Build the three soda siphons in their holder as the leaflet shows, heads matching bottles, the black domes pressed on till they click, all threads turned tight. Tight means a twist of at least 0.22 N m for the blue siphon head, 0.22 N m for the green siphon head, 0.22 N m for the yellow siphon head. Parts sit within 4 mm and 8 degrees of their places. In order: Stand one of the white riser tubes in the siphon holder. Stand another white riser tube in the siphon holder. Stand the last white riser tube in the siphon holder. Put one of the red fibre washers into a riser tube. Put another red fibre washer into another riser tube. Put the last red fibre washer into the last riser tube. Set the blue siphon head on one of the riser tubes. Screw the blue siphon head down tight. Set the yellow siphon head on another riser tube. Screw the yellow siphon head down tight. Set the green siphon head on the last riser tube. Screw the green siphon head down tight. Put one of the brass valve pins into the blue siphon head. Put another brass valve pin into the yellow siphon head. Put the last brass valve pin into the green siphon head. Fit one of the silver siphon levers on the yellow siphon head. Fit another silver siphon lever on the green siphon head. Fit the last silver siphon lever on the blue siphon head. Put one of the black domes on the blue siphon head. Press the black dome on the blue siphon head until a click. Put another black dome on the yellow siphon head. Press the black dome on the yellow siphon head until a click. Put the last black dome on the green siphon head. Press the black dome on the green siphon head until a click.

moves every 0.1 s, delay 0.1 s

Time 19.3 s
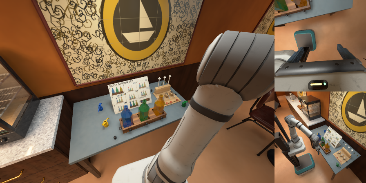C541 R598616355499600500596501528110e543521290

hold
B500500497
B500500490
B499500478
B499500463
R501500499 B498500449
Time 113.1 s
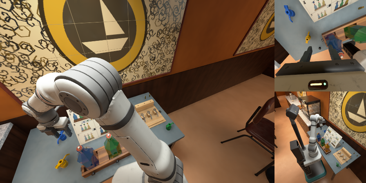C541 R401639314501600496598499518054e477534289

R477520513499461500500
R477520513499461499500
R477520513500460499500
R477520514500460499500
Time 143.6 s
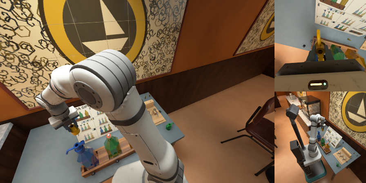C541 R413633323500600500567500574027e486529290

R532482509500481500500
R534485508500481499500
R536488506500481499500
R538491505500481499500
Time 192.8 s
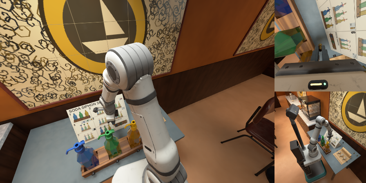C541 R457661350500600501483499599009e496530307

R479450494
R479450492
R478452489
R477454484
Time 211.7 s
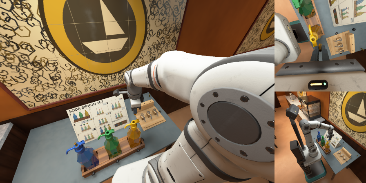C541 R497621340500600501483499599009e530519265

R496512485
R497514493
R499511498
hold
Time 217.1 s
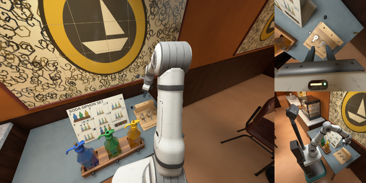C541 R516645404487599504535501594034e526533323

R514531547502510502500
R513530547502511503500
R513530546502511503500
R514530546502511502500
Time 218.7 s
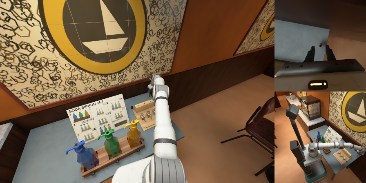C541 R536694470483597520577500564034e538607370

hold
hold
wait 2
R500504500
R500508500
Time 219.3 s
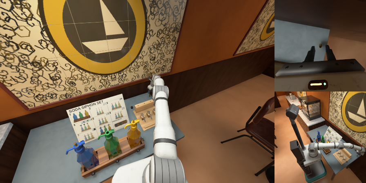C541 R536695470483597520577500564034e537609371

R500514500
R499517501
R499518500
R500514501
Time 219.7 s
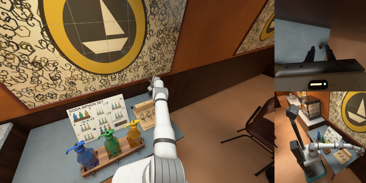C541 R536701470483597520577500564034e537614371

R500508500
hold
hold
R500500500500500500472
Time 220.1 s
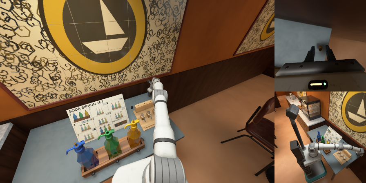C541 R536705471483597520577500564034e537617371

R500500500
hold
hold
hold
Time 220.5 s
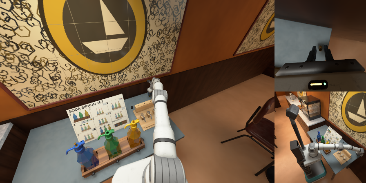C541 R536705471483597520577500564021e537618371

hold
hold
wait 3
R500493500
R500485499
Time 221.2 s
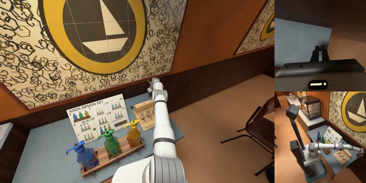C541 R536705471483597520577500564009e537618371

R498475496
R496469491
R491468482
R485471471
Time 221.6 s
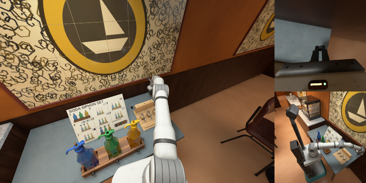C541 R535694468483597520577500564009e537606370

R481472463
R479471458
R479471457
R478471456
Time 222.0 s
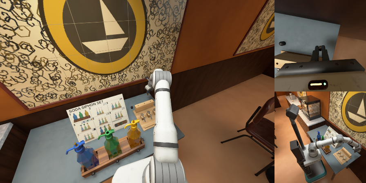C541 R527682452483596521577499564009e533578363

R478472457
R479472457
R479472457
R479471457
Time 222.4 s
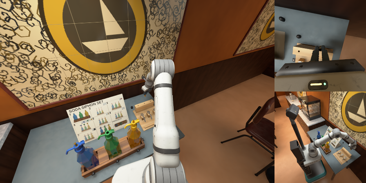C541 R518670434484596521577499564009e528557351

R478471457
R478471457
R478471457
R478471457
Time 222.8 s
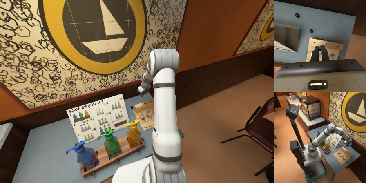C541 R509658416484596521577499564009e524542336

R478471458
R479471458
R479471458
R478471457
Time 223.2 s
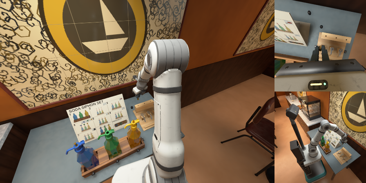C541 R500646398484597521577499564009e521530318

R478471457
R478471457
R479471458
R479471458
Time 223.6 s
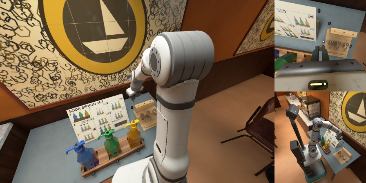C541 R491633380484597520577499564009e520522298

R478470458
R478471457
R477473456
R477476456
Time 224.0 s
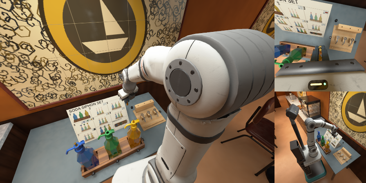C541 R482621362484597520577499564009e524519278

R476482454
R475489452499500501500
R474497451
R474503452
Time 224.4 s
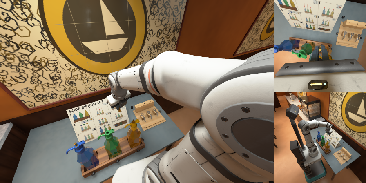C541 R472615342484597520577499564009e532519264

R475508454
R477510458
R481513466
R486515475
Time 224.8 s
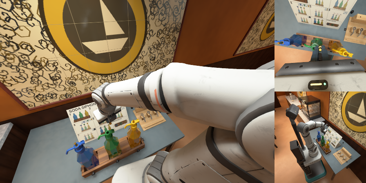C541 R463619323484597520577499564009e539520262

R491516485
R495516493
R498511498
R500505500
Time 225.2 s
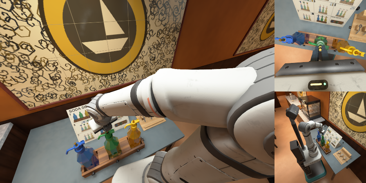C541 R460625318484597520577499564009e538519265

hold
hold
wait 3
R500501500
R500502500
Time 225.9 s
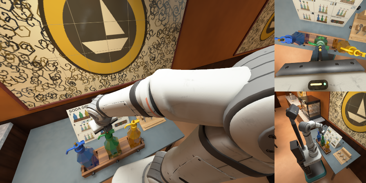C541 R460626318484597520577500564009e537519265

R500503500
R500504500
R500505500
R500506500
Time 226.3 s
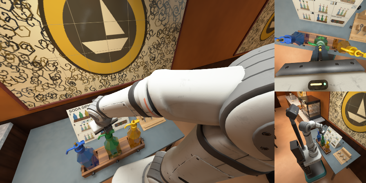C541 R460627318484597520577500564009e536519266

R500505500
R500505500
R500505500
R500505500
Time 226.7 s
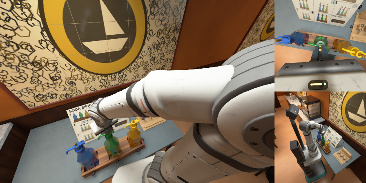C541 R460630318484597520577500564009e535519267

R500505500
R500505500
R500505500
R500505500
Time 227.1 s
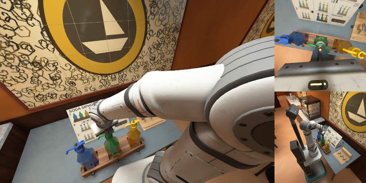C541 R460632318484597520577500564009e533519268

R500504500
hold
hold
R500500500
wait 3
R500500500500500500515
hold
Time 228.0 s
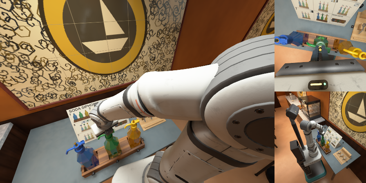C541 R460633318484597520577500564009e532519268

hold
hold
hold
hold
R500497500
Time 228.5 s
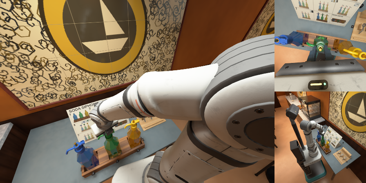C541 R460633318484597520577500564024e532519268

R500492500
R502485501500500500522
R505478504
R510476510
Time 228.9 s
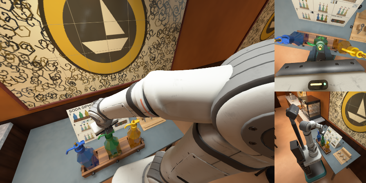C541 R460629318484597520577500564024e534519267

R518480520499501499500
R525485529498502499500
R532489535498503498500
R536494539498503498500
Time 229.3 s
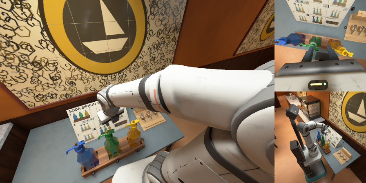C541 R469621327485597518578501563046e538519262

R537504540498503497500
R535516540498503497500
R533525538498503497500
R532530536498503498500
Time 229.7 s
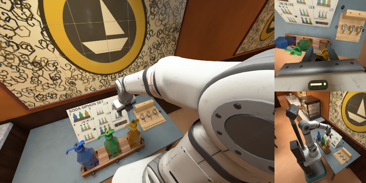C541 R482623342488598515580501560046e532519264

R532532535498503498500
R532533534498503498500
R531533534499503497500
R531533534499503497500
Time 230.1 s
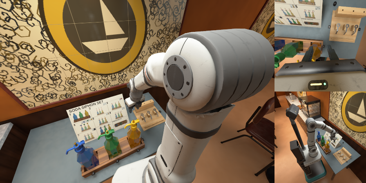C541 R496637358491599512583501556046e524519280

R531533534498503498500
R532533535498503498500
R532533535498503498500
R531533534498503498500
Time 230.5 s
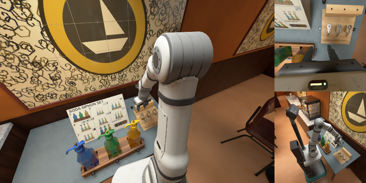C541 R509650372494599509585501552046e522523301

R531533534498503498500
R531533534498503498500
R531533534498503498500
R531533534498503498500
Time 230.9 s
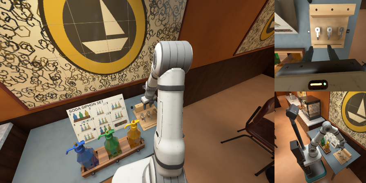C541 R522664387496600505587501549046e525532322

R531532534498503498500
R530531533498503498500
R529531532498502498500
R527531529498502499500
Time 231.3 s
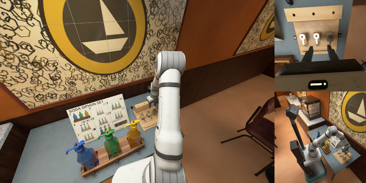C541 R535677401499600502589501545046e531545339

R521530523499502499500
R513527514
R506522507
R502516502
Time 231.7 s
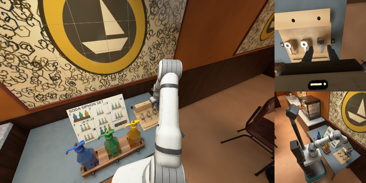C541 R543690409499600500590501543046e536557350

R500509501
R500503500
hold
hold
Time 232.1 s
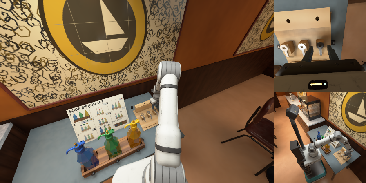C541 R543693410500600500590500543046e537561353

hold
R499505500
R499511500500501500500
R500516500
R500516500
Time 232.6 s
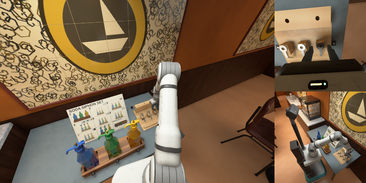C541 R543695410500600500590500543046e537562354

R500511499
hold
hold
R500499500500500500472
